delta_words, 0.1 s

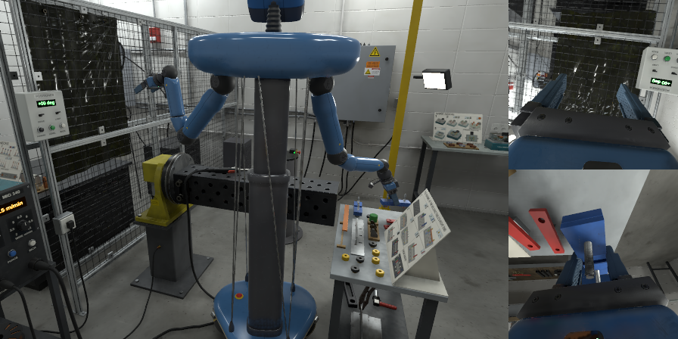R 788 691 1557, 44 90 -6, 10 2 99, 45. L -586 119 1696, -76 42 49, -54 0 -84, 94. Base. Camera 791, 0 31 95, 100 -1 0

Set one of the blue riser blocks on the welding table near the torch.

R left 39 up 43 away 23 ccw 3 tipright 1 close 10 L left 4 down 2 near 1 tipaway 0 B500500500
